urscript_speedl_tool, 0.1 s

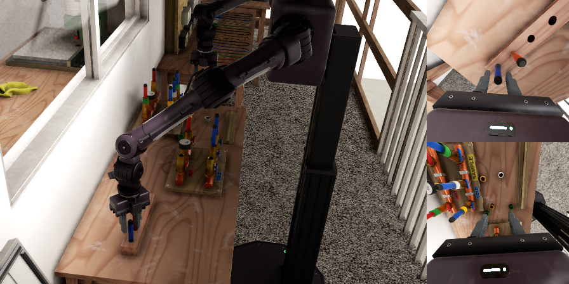R 8 841 1920, 0 100 0, 100 0 -10, 46. L -191 1001 1148, 0 100 0, 80 0 60, 35. Base. Camera 1097, 3 51 86, 100 -6 0

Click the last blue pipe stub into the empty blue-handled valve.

speedl(in_tool([0.000, 0.000, 0.000, 0.00, 0.00, 0.00]), a=5) # right
rq_move(148) # right
speedl(in_tool([0.002, -0.004, 0.019, 0.00, 0.00, 0.00]), a=5) # left
rq_move(174) # left
set_base([0.000, 0.000, 0.00])
